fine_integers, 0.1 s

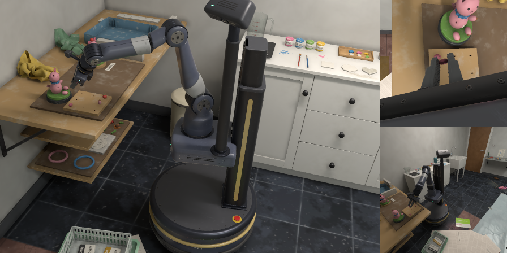R 601 141 147, 53 -27 -80, 3 -94 33, 17. Base. Camera -21 1722 1095, 6 -82 -57, -99 -10 5
60098,14073,14746,27088,1823,7756,1662,0,0,0

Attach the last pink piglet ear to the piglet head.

64022,13418,16706,25672,3197,7703,1337,1,-1,1
